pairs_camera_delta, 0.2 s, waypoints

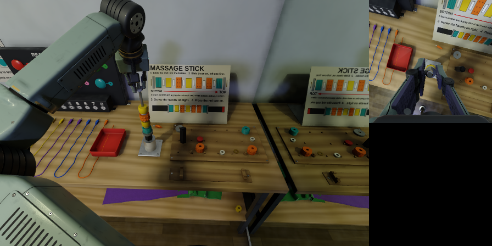R -157 -132 597, -11 39 91, 98 -13 17, 20. Base. Head 11 42. Camera 624, 0 -75 -67

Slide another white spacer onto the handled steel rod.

position x=+0 y=+28 z=+24 rotation rx=+3.0 ry=+0.0 rz=+0.7 grip=-6 | head pan=-0.1 tilt=+0.0
